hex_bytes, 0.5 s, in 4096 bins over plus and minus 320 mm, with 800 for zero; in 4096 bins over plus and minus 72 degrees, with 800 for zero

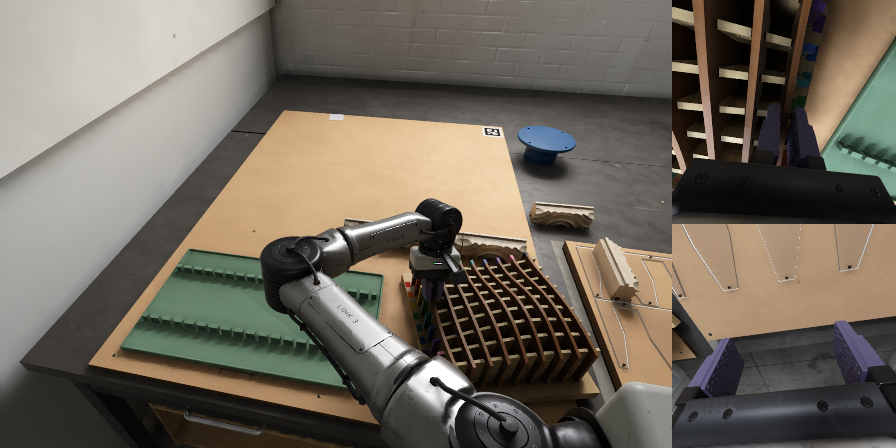R 803 536 359, 0 100 0, 98 0 -20, 94. L 206 662 558, 2 96 -29, -100 0 -5, 12. Camera 756, 0 64 77, 100 1 0

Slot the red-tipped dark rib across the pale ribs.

80080080080080080000087981166C800800800731
